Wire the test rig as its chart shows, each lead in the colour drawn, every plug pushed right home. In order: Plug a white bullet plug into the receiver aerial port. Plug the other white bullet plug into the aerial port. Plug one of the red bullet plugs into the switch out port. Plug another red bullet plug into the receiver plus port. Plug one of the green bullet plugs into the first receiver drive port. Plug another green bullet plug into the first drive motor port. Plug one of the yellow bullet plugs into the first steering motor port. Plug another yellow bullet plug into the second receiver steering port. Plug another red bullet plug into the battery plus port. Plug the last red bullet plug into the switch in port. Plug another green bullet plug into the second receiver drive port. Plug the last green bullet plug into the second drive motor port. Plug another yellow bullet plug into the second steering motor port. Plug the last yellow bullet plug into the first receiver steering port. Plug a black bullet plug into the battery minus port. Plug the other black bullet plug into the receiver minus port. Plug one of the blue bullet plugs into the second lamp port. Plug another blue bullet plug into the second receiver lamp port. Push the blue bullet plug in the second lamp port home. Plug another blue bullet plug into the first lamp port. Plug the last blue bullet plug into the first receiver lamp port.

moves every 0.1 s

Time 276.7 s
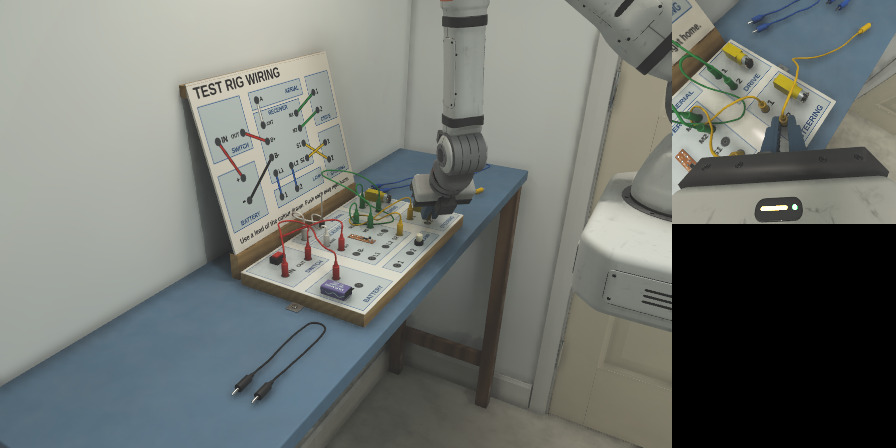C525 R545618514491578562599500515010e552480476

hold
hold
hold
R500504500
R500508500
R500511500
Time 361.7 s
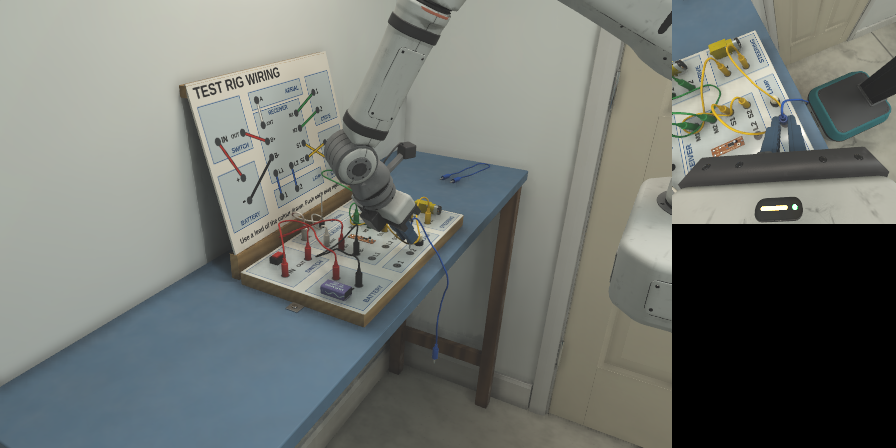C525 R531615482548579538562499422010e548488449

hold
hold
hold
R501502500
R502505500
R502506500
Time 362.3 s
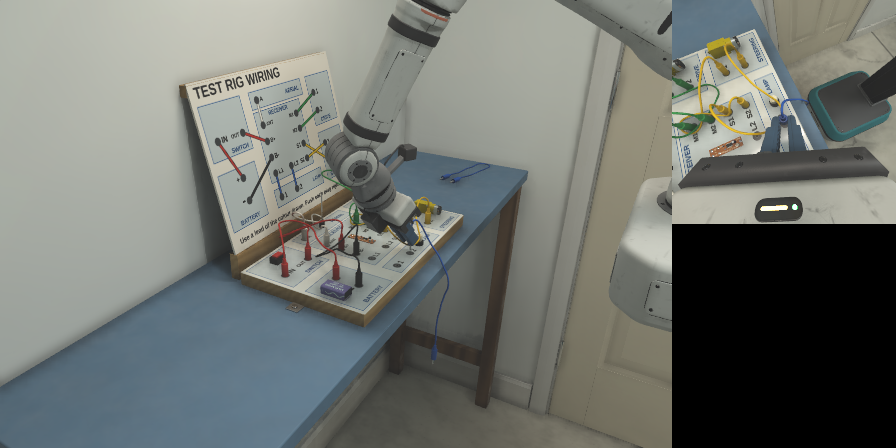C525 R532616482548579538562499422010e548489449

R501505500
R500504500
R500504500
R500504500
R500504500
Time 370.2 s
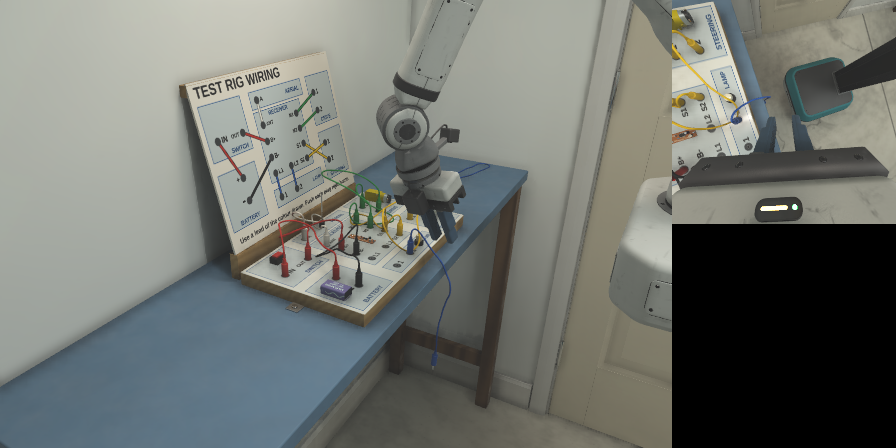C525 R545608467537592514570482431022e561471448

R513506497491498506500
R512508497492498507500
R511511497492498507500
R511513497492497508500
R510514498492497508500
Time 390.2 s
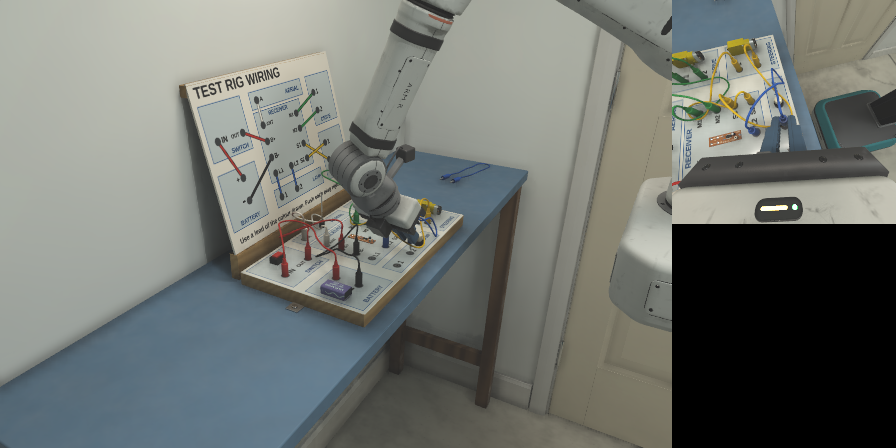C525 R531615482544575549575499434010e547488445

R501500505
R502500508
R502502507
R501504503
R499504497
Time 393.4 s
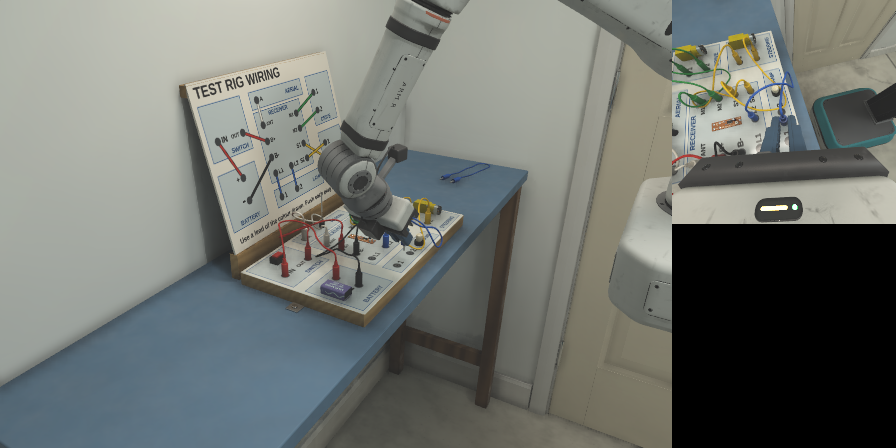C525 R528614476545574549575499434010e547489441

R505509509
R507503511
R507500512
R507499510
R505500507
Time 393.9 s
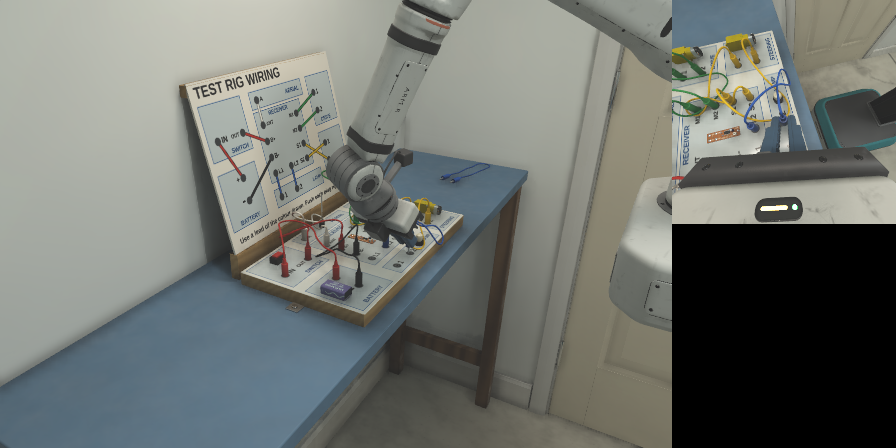C525 R531616481544575549575499434010e547490445

R503500504
hold
hold
hold
R498500505
R497500511
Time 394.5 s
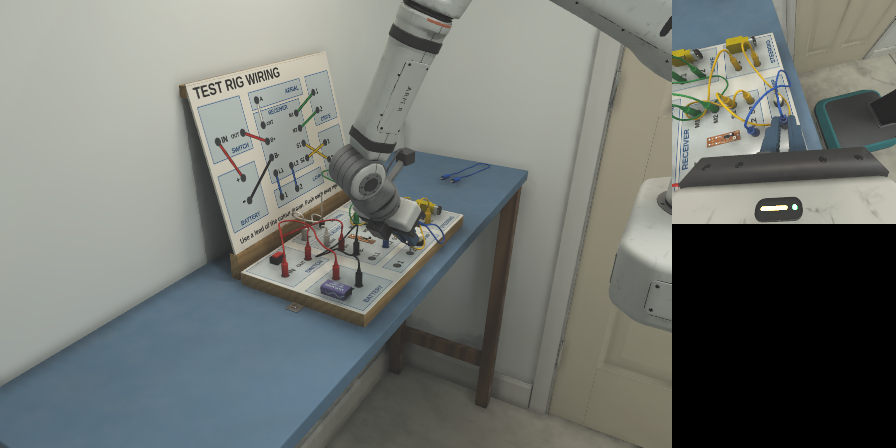C525 R531616483544575549575499434010e547490446

R497500516
R498500518
R499500517
R499500517
R499499516
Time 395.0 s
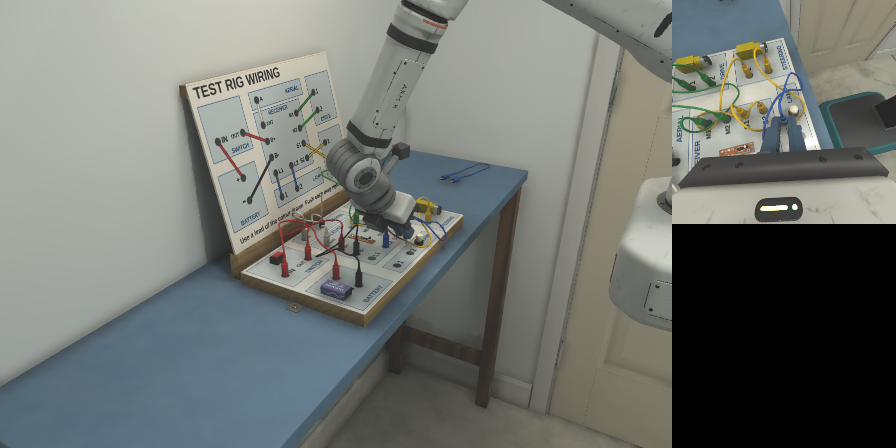C525 R530616491545575549575499434010e547491451

R499499515
R500500510
R500500503
R500499493
R500499486
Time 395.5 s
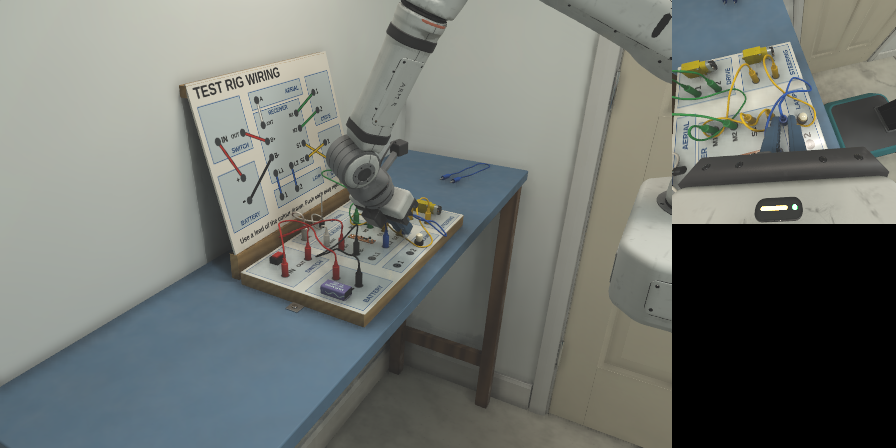C525 R530616494544575549575499434010e548491453

R501500481
R502500480
R503499480
R503499481
R502499485
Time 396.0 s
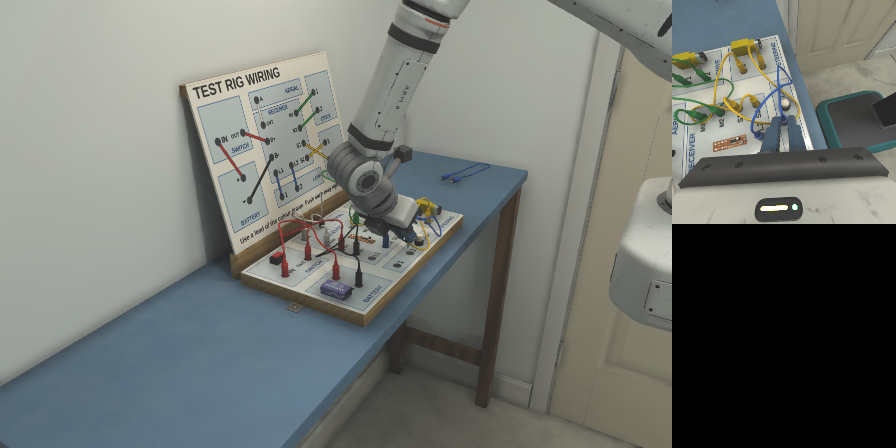C525 R531616485544575550575499434010e547490447

R502499490
hold
R501500499
hold
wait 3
R501501500
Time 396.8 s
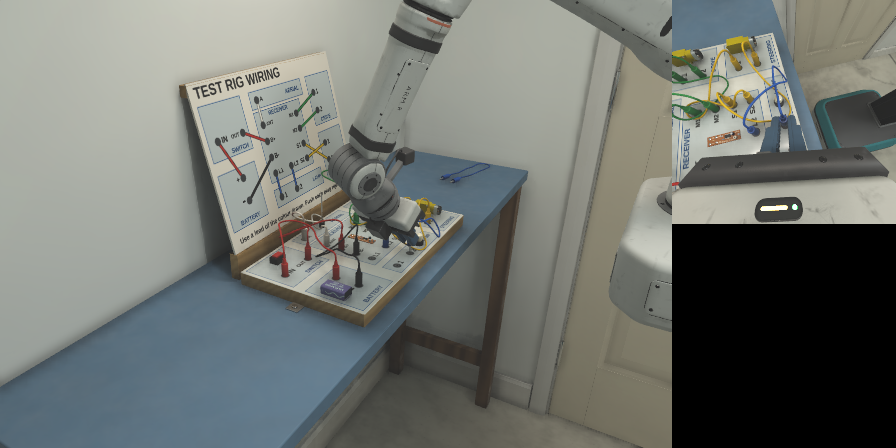C525 R531616482544575549575499434010e547489445

R501502500
R500503500
R500503500
R500503500
R500504500
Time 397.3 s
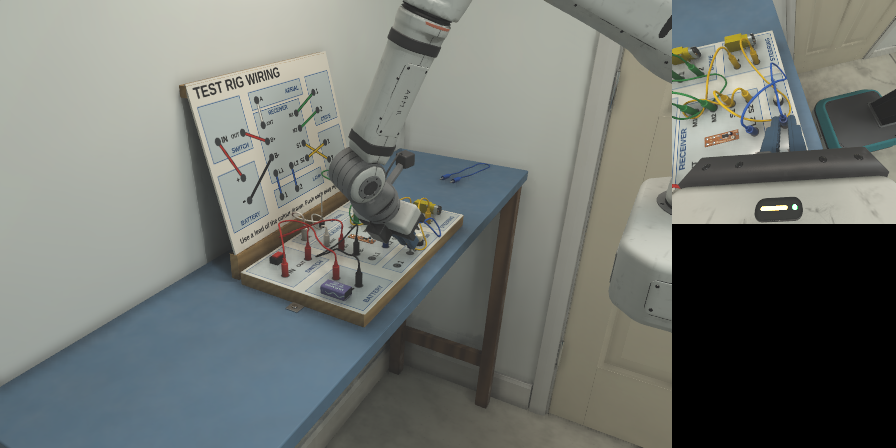C525 R531618482545575549575499434010e546490446

R500504500
R500503500
R500502500
hold
hold
hold
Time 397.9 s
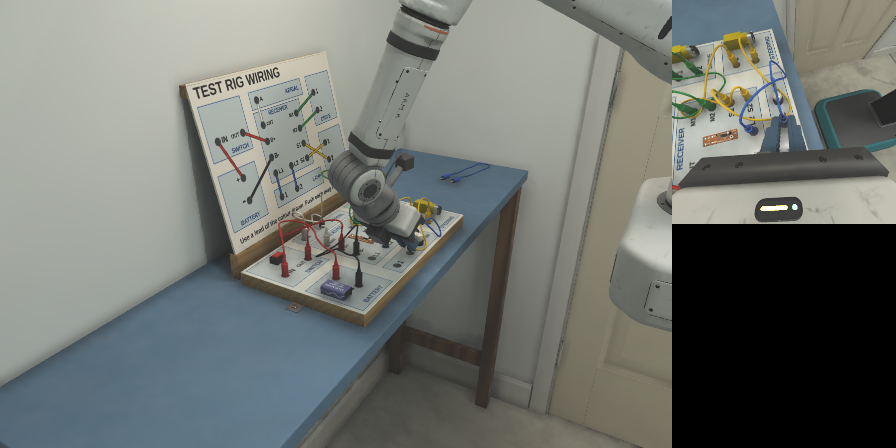C525 R531618482545575549575499434010e546491446

R500504500
R499508500
R499511500
R499512500
R499510500
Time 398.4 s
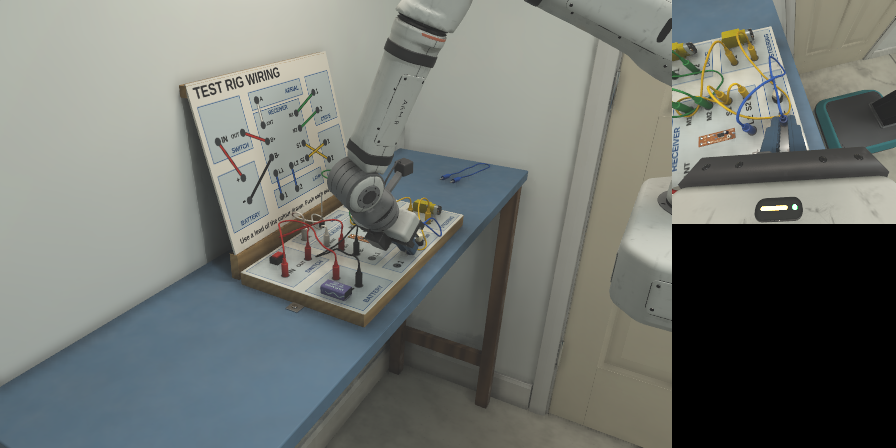C525 R531621482545574550575499434010e545494446

R499507500
R499504500
R499501500
R499500500
hold
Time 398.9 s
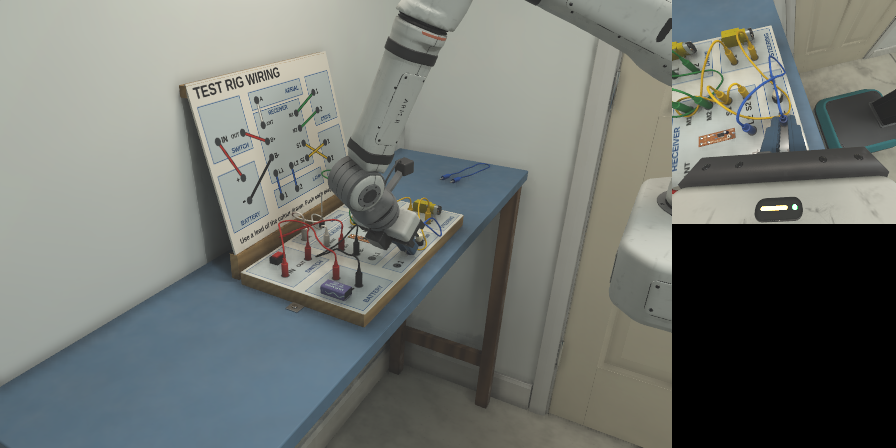C525 R531621482545574549575499434010e545493446

hold
R499500500500500501514
R499500500500500501512
hold
hold
R498495497
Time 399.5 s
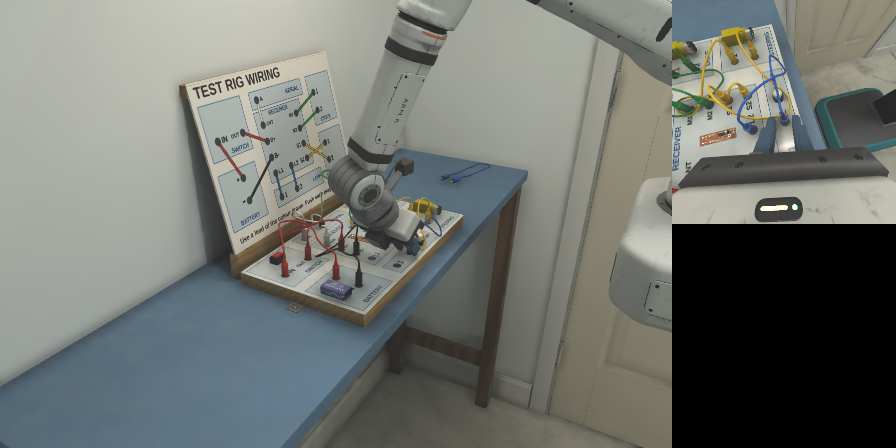C525 R531621482544575549575500434022e545493446

R493487491
R486476484
R481466478
R481456479500499503500
R487450486500497507500
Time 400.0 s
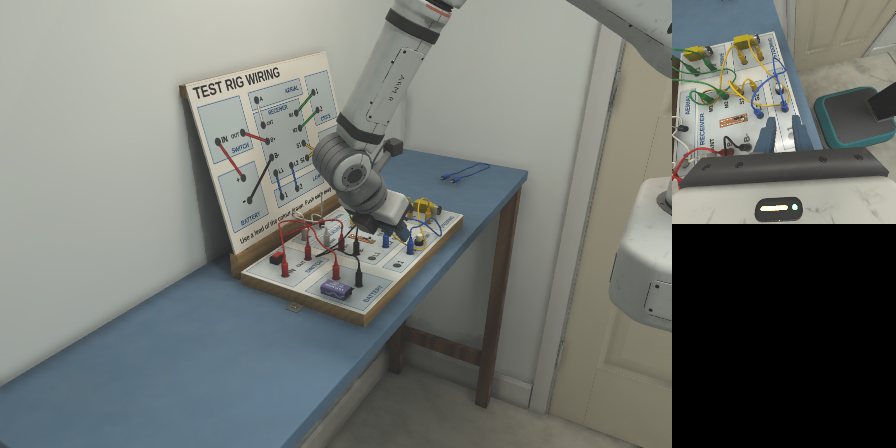C525 R524608474543575550575501434022e549485440

R498452502501497511500
R509460522502498513500
R517472538501500515500
R520481547500500517500
R520489544500499517500
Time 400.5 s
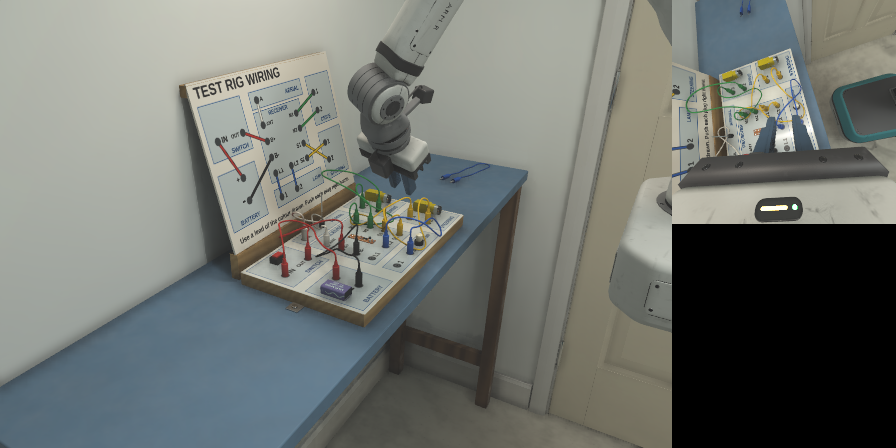C525 R528590486523582552575520436022e567465444

R516494535499500514500
R513498527498500511500
R511498525498500511500
R511499524497501511500
R511499524497502511500
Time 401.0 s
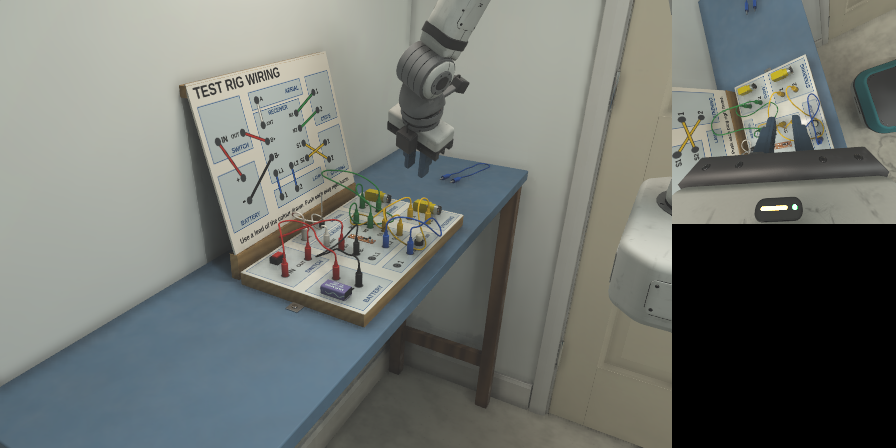C525 R535588500504587549569533435022e578458453

R511500524496502510500
R511499525496502510500
R512499524496502510500
R512499524496502510500
R511500523495502510500
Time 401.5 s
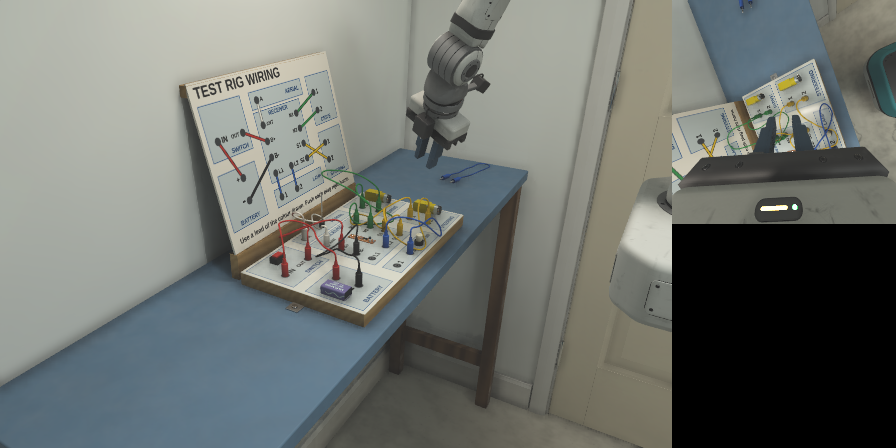C525 R541588512490590543560540431022e586455461

R510500524495503510500
R511500524495503509500
R511500524495503509500
R511499524494503509500
R511499524494503509500
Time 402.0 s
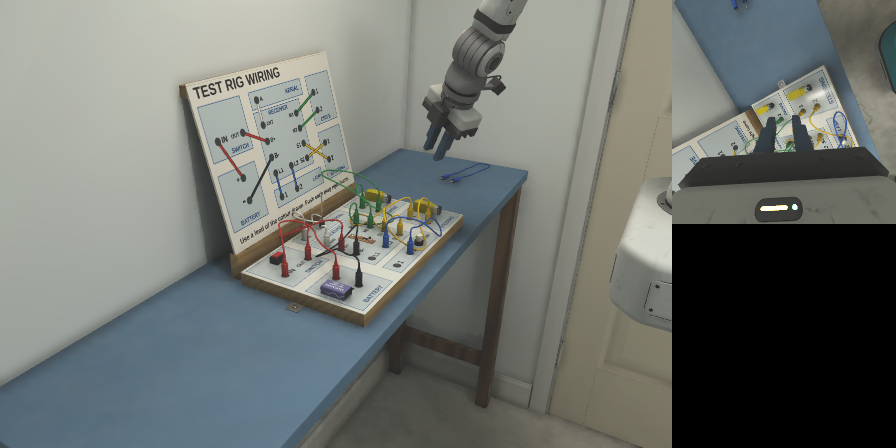C525 R547588524477591536549542424022e594455469

R513499530493503511500
R517500538490503513500
R521500546488503515500
R523499549486502514500
R522499549487500513500
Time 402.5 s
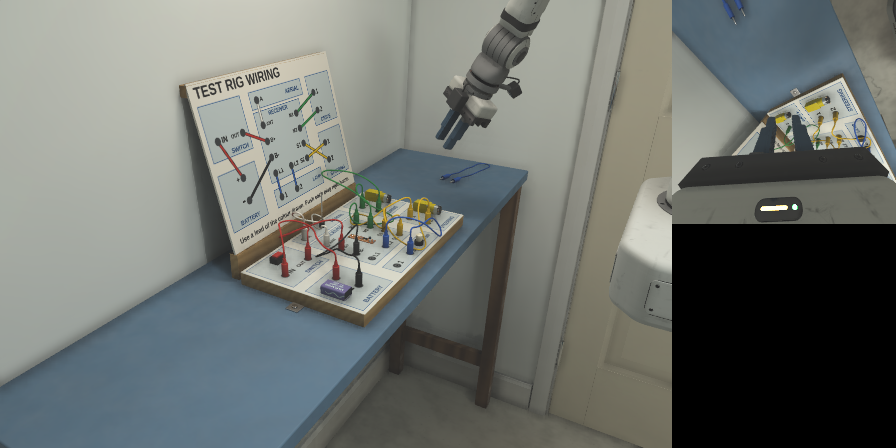C525 R556588543459588521536538415022e604459484

R522499549487497511500
R522500549488496509500
R523500549488494506500
R522503547488492502500
R522506546489491499500
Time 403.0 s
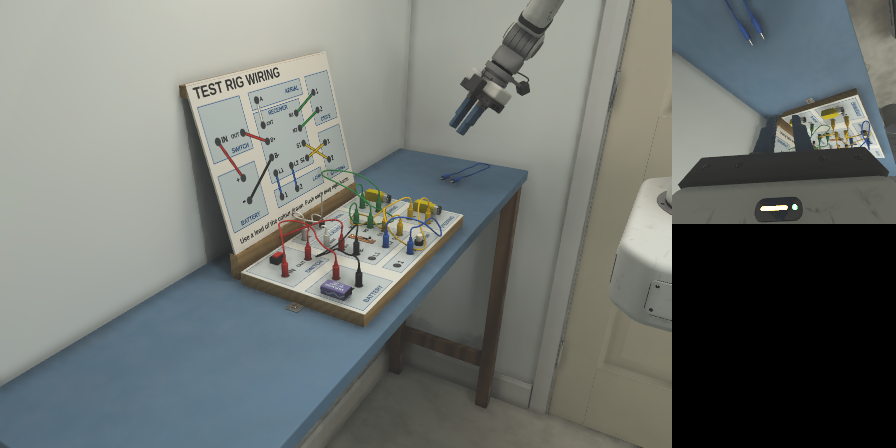C525 R568588567447585498539523411022e615473504

R521513544490491496500
R520519541491491494500
R518527538492492492500
R517534536494494492500
R515538532496496493500
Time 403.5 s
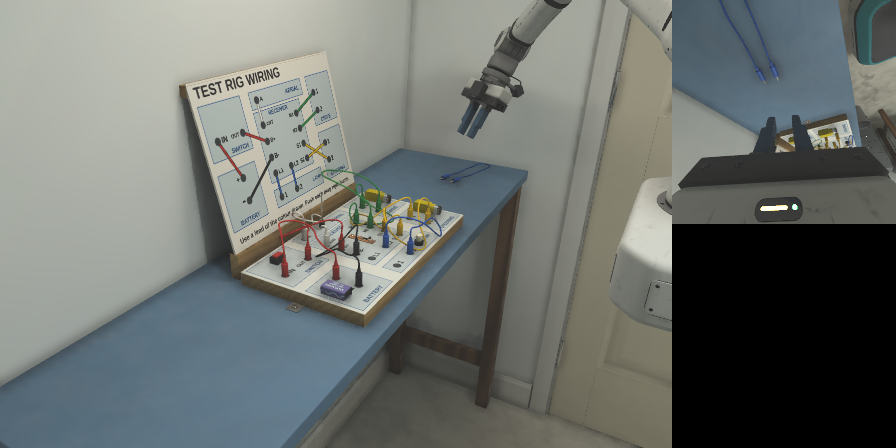C525 R578599587458588477553504415022e617500522

R512536526498499495500
R508530520500500497500
R506522514
R504513508
R502505504501501500500
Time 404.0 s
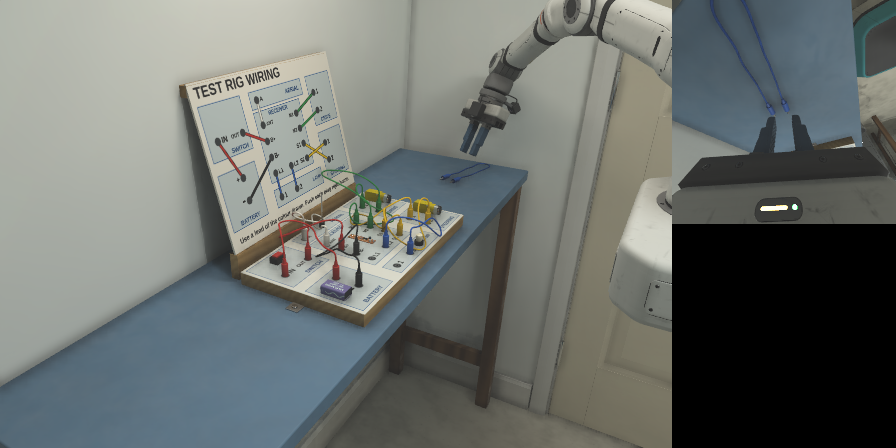C525 R583613596462589475554499416022e617520528

hold
R499499500
hold
hold
hold
R500496500
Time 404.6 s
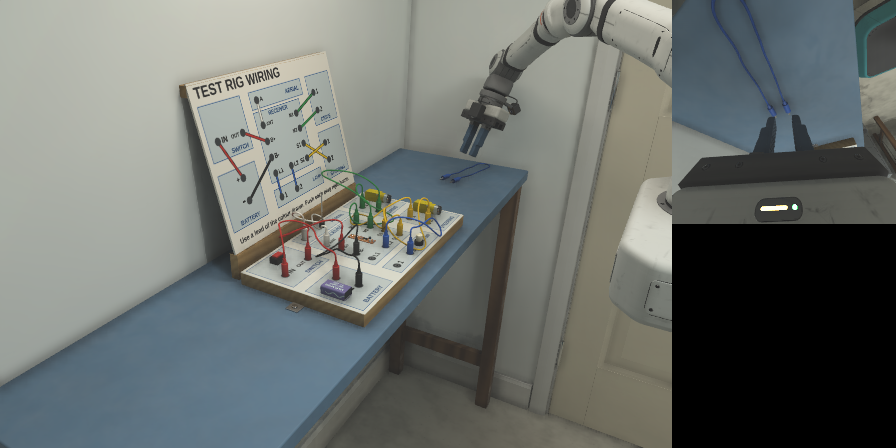C525 R583613596462589476554500416022e617520528

R500491500499500501500
R498486498498500503500
R496486496496500506500
R492493493495500508500
R489503491495500508500
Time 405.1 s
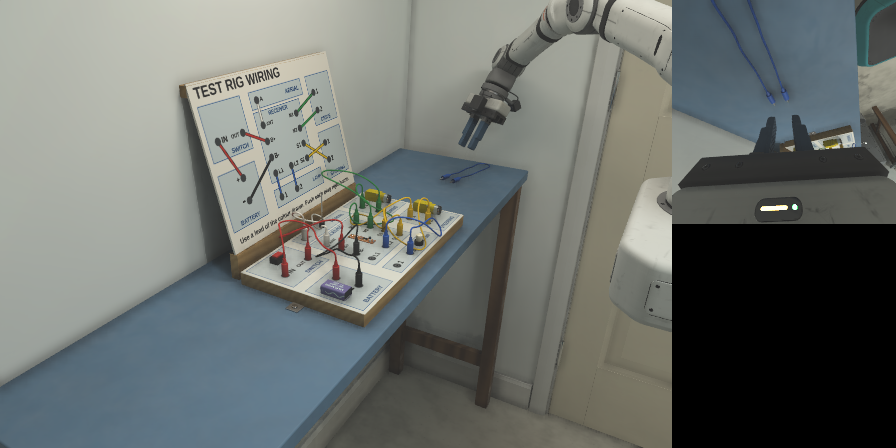C525 R580608595455585471554500416022e618519528

R487509491495500508500
R488511491495501508500
R490513492495501509500
R492515493494501509500
R494516496495500508500
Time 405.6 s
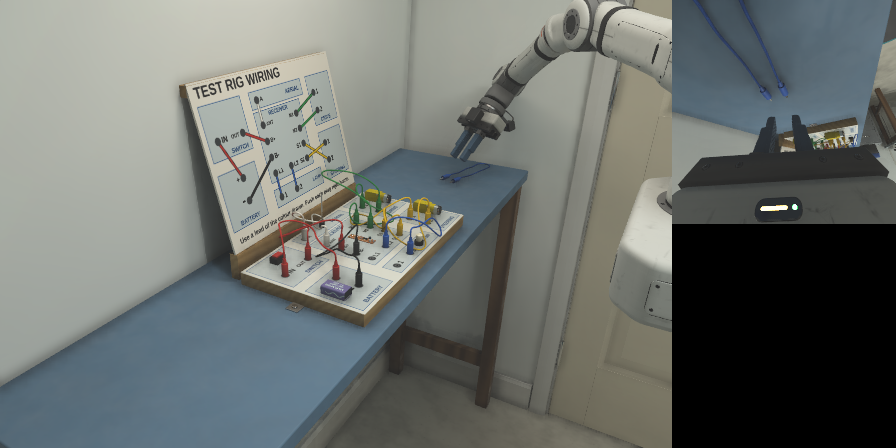C525 R575615591443574465553500415022e619527529

R497518498495500507500
R499520499497500506500
R500521499498501504500
R499518499
R500516499
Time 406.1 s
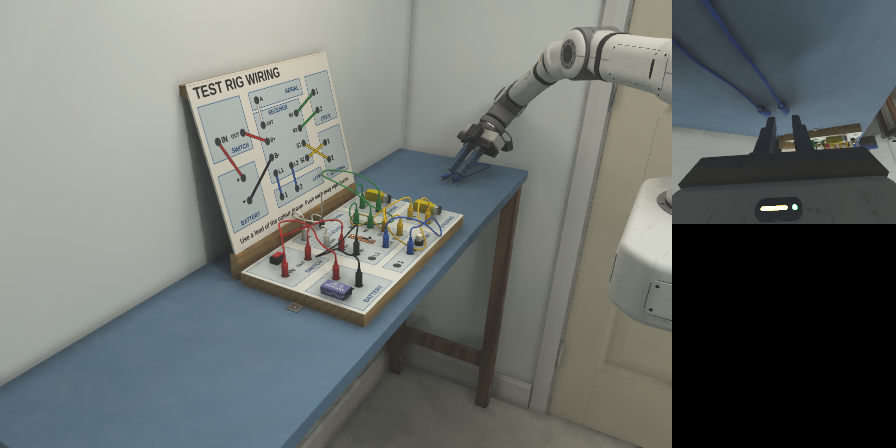C525 R574624590438569462552500415022e620540530

R500512500
R500509500
R500506500
R500507500
hold
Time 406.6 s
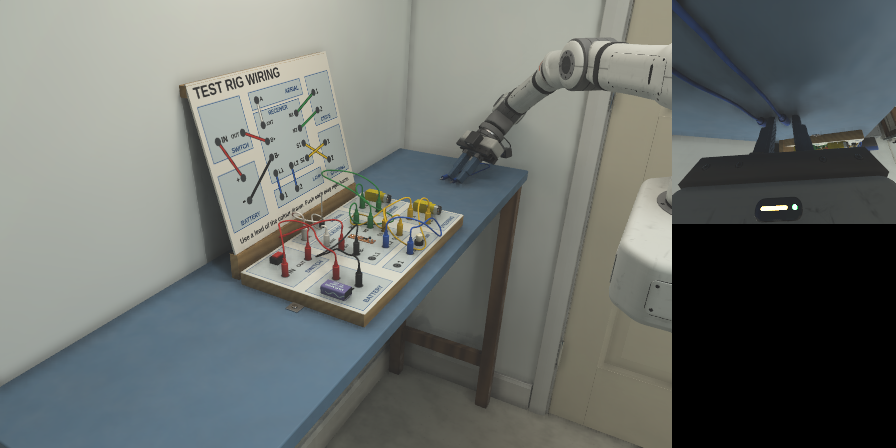C525 R574628590438569462552500415023e621545530

hold
R500503500500500500478
hold
hold
hold
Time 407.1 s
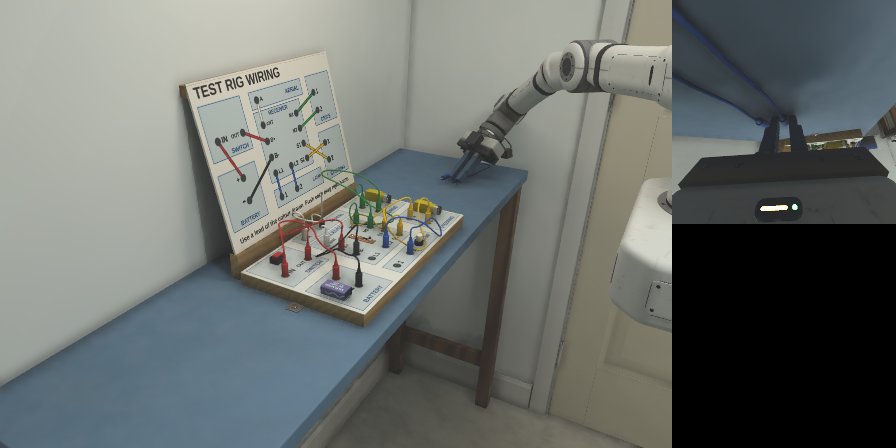C525 R575628590438568462552500415011e621546530

hold
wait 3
R499502501
R499499501
R499494501
R499485501
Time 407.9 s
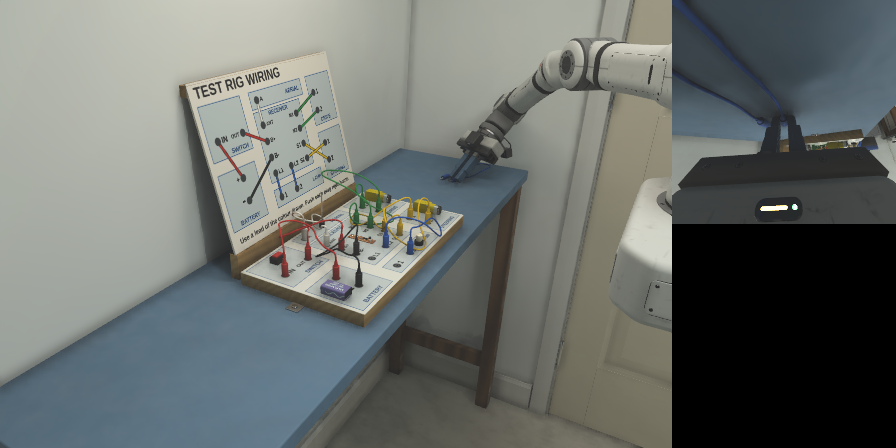C525 R574627590438569462552500415010e621545530

R500476500
R500472500
R500473500
R500482500
hold
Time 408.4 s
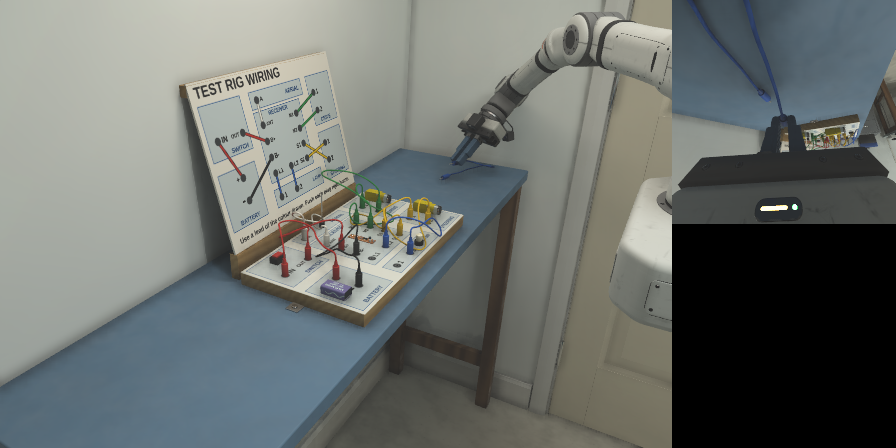C525 R574616591438569463552501415010e620533530

hold
hold
hold
R502489497
R504476494500500499500
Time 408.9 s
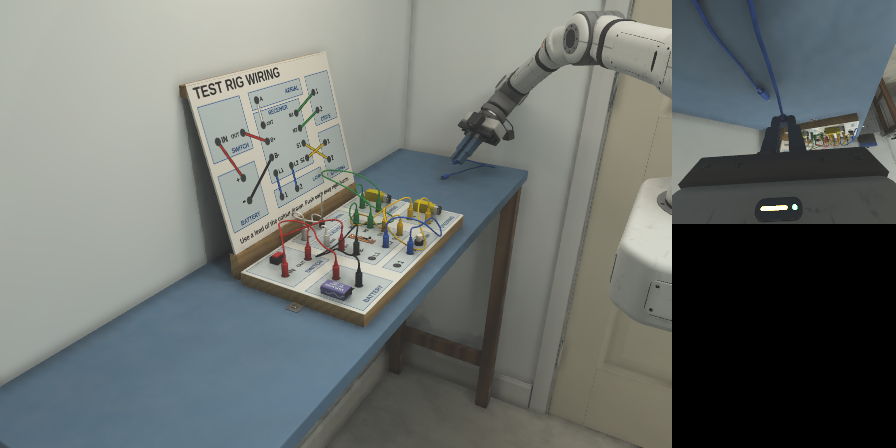C525 R574615590438569462552500415010e621532530

R506459490501499498500
R508449486501499497500
R508443486502499497500
R509443485503499496500
R508444485504498494500
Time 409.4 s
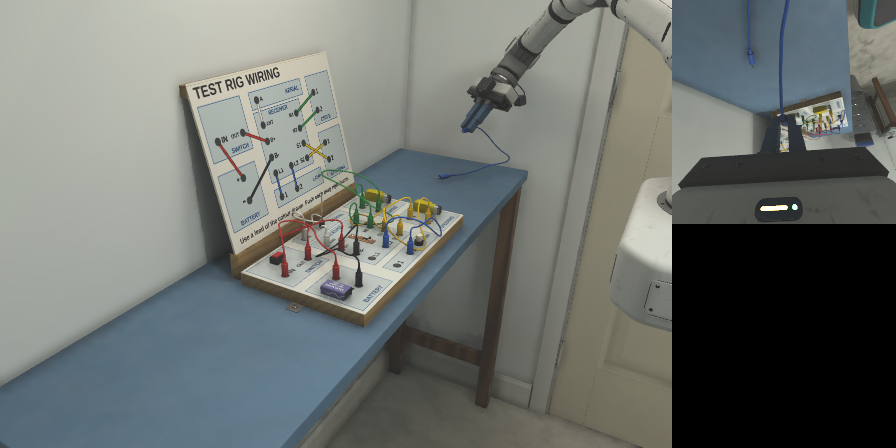C525 R578591584441573464553501415010e622503524

R508444485504498492500
R508444485505498491500
R509444484506497491500
R512446481506497490500
R514448478507497489500
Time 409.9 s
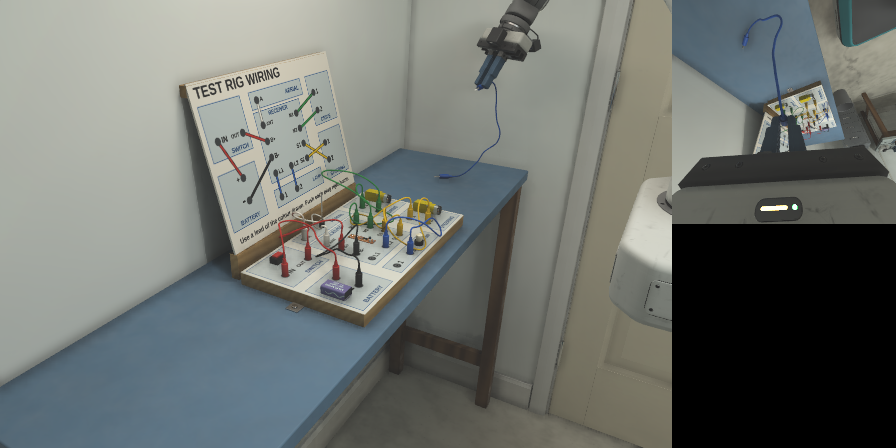C525 R582563576454584470556501417010e621477509

R518452473507498489500
R521456468507497489500
R524463462507497489500
R527468459507497489500
R529473456508498489500
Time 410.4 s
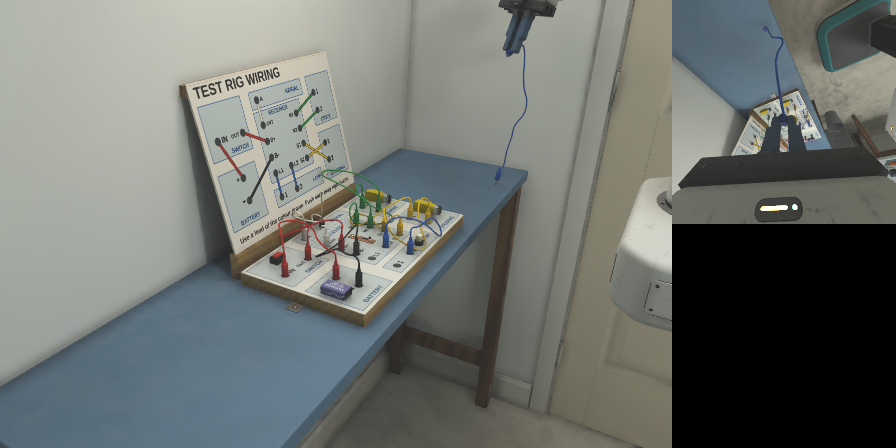C525 R593543559472594479560500420010e624455485

R531477455508498489500
R531482453508497489500
R531488452507497489500
R528500452507497490500
R525513453508498490500
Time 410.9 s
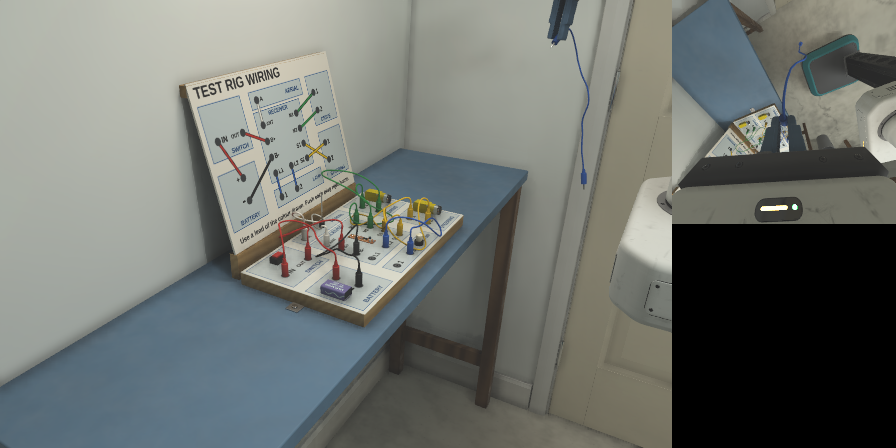C525 R607535536490599492563500422010e628442456

R517531460508498489500
R508543469508498489500
R500553479508497490500
R495554485508497491500
R492552486508498491500
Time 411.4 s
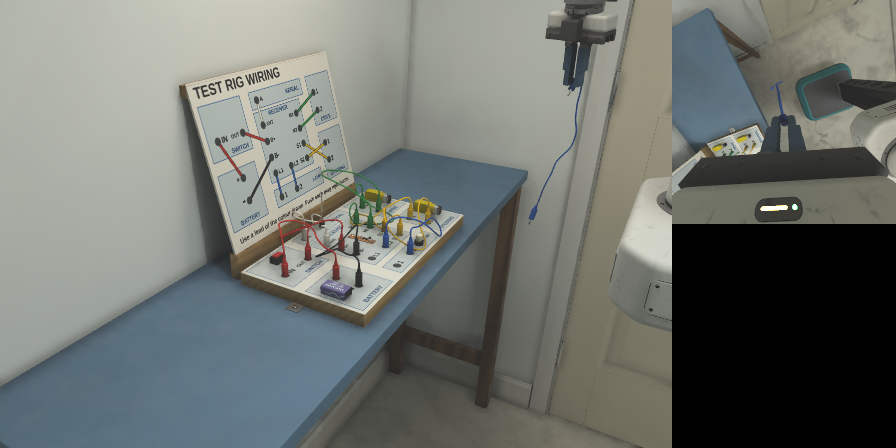C525 R611556521508599506566499425010e628440448

R489547487508498492500
R486540487507498493500
R485533487506498494500
R483527486506499495500
R481524485506499495500
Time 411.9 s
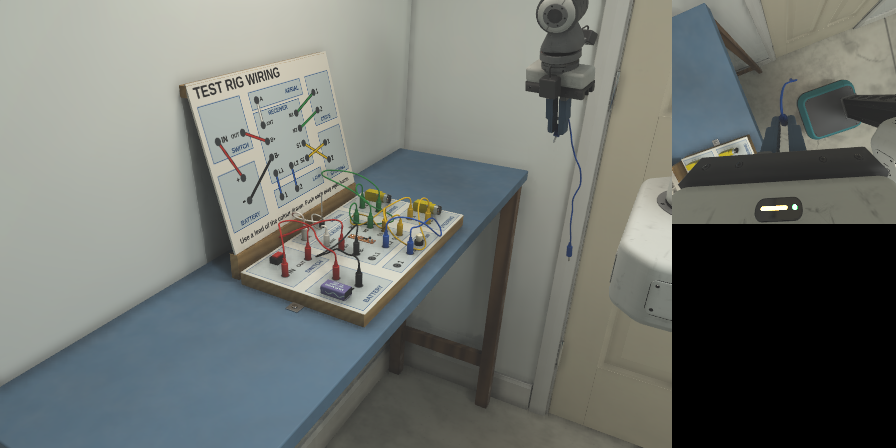C525 R604576515520596518569499427010e618443457

R478521484505499495500
R475519482505499494500
R469516479506498494500
R462515476508498493500
R457513473508498492500
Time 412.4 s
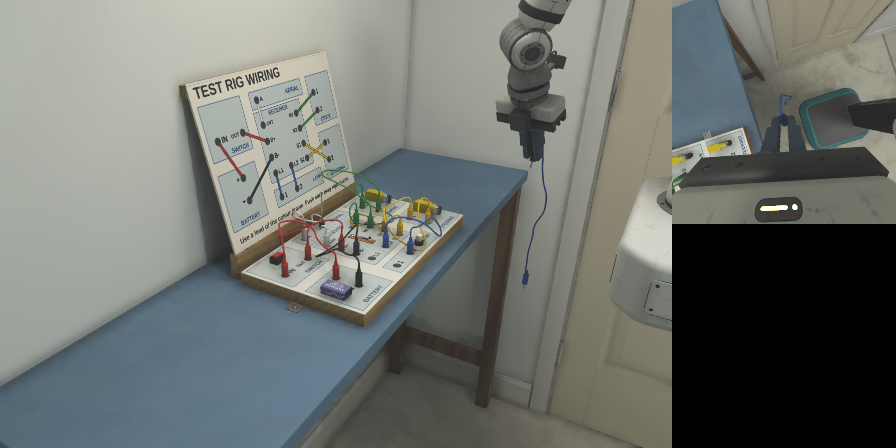C525 R590585505530591529571499429010e602448460

R454511472509498492500
R453510471509498492500
R453510470509498492500
R452510470508498492500
R452510470507498493500
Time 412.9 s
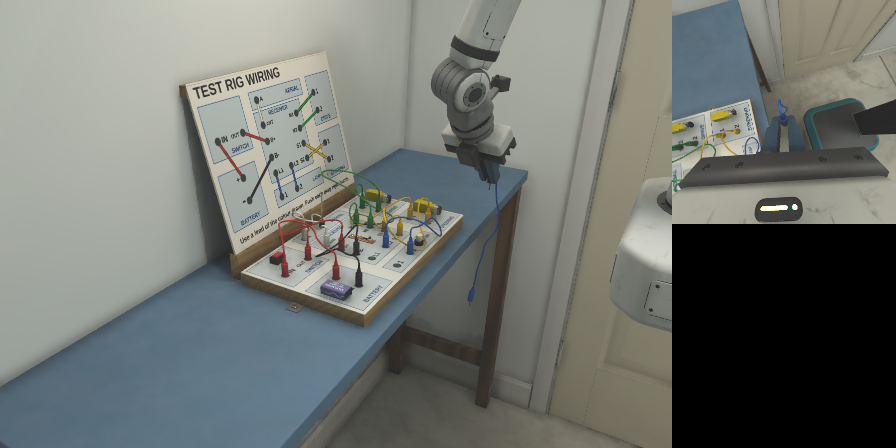C525 R566590491541580544573499432010e577458452

R452510470506498495500
R452511470505499496500
R452513471503499497500
R452517473502499497500
R454524475502499498500
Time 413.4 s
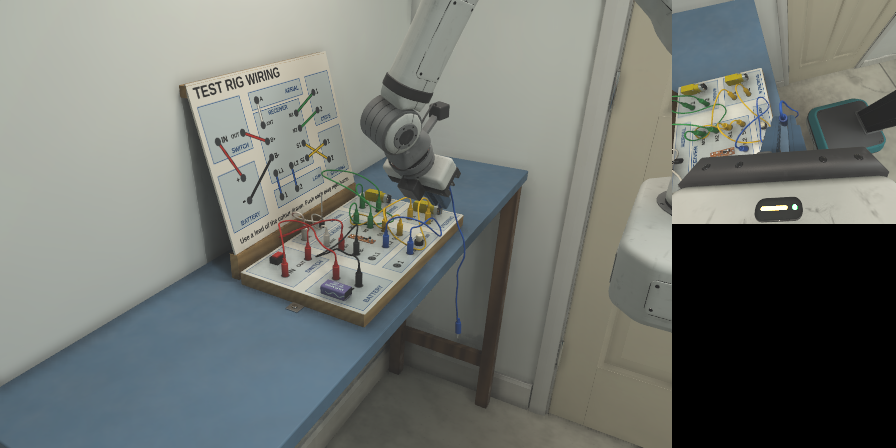C525 R541596477546573551575499434010e559472441

R457530478
R465534485
R475534492
R485528498
R491520499
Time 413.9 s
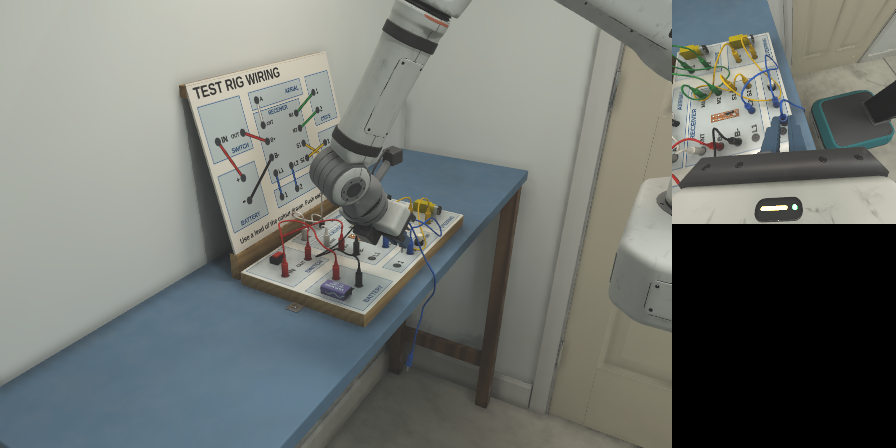C525 R525612470547571552575499434010e545490436

R496510500
hold
R500500500
hold
hold
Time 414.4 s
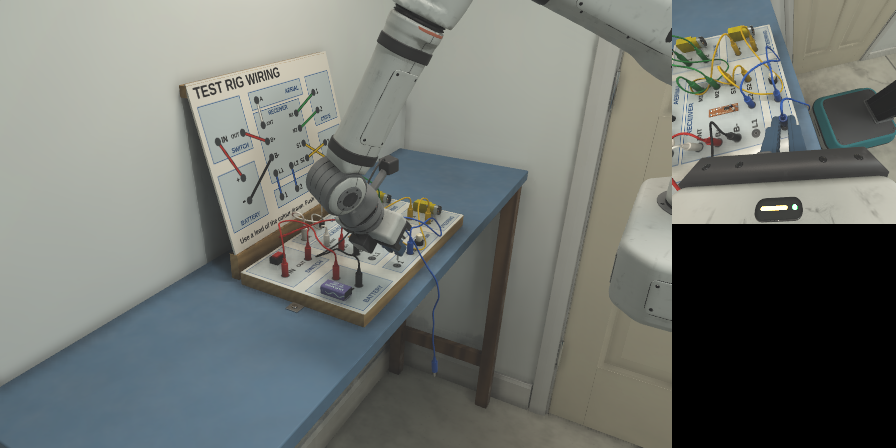C525 R524615470546572552575499434010e544492436

hold
hold
hold
hold
hold
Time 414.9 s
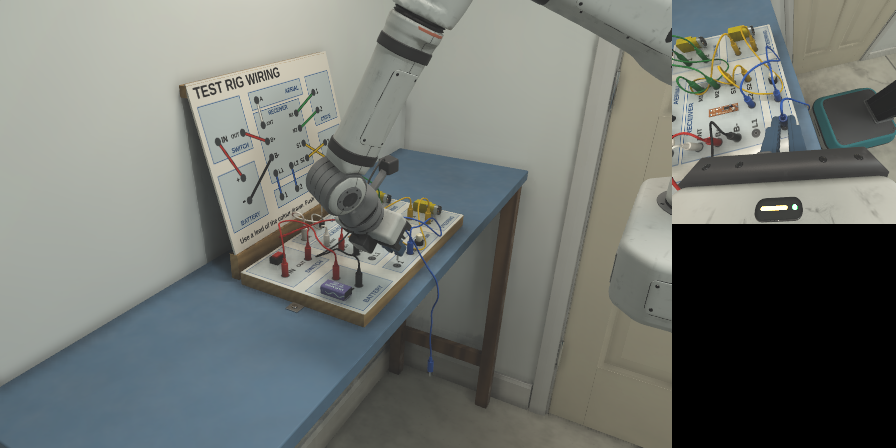C525 R524615470546572552575499434010e544492436

hold
hold
hold
hold
hold
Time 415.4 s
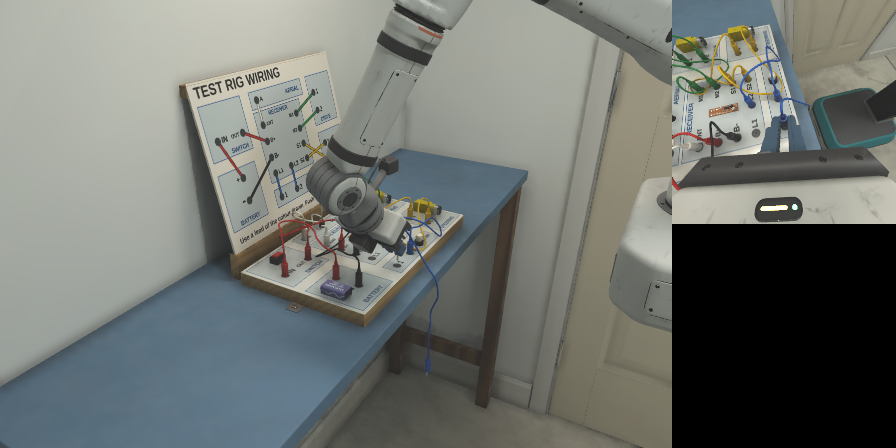C525 R524615470546572552575499434010e544492436

hold
hold
hold
hold
hold
